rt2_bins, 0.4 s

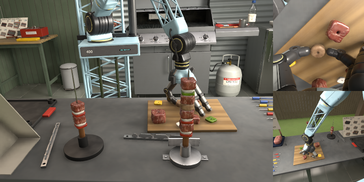R 566 391 817, 0 0 -100, 74 68 0, 41, tips 0 -34 158, 30 122 160, 0 31 160, -30 125 156. Base. Camera 1487 181 1278, -92 1 -38, 3 100 -5

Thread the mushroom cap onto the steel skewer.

0 128 128 128 128 128 128 200 128 130 128 128 128 128 128 124 127 128 127 129 128 128 128
